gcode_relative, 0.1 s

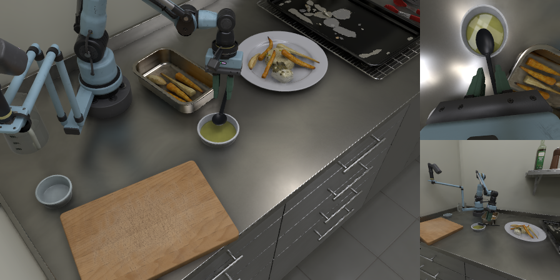R 355 -30 80, -2 -21 -98, -100 9 0, 26. Camera 404 -938 942, -6 65 -76, 100 8 -1

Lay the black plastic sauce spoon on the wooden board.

G91 G1 X0.4 Y0.2 Z-11.3
